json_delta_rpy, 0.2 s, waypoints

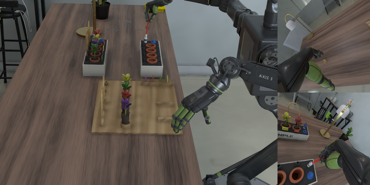R 459 -708 209, 16 -2 -99, 81 -58 14, 0, tips 15 43 124, 24 55 126, 7 51 125, -10 41 61, -21 40 55. L 367 421 259, 0 0 -100, -96 -26 0, 96, tips 15 12 123, 21 -106 124, 4 -106 125, -13 -107 122, -28 -104 102. Base. Camera 576 1563 1008, -3 -87 -49, -100 1 3

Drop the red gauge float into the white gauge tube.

{"right": {"position": {"x": 5.7, "y": -0.3, "z": -1.2}, "rotation": {"roll": -0.1, "pitch": 2.5, "yaw": 0.0}, "thumb": {"thumb_x": 1.1, "thumb_y": 4.4, "thumb_z": -0.8}, "index": {"index_x": -1.3, "index_y": -3.1, "index_z": -1.0}, "middle": {"middle_x": -0.1, "middle_y": -1.4, "middle_z": -0.6}, "ring": {"ring_x": -0.1, "ring_y": 0.2, "ring_z": -0.1}, "little": {"little_x": 0.3, "little_y": 0.0, "little_z": 0.0}}, "left": {"position": {"x": -0.1, "y": 0.0, "z": 0.0}, "rotation": {"roll": -0.1, "pitch": 0.0, "yaw": 0.0}}, "base": {"forward": -0.1, "left": -0.1, "turn_left": 0.0}}
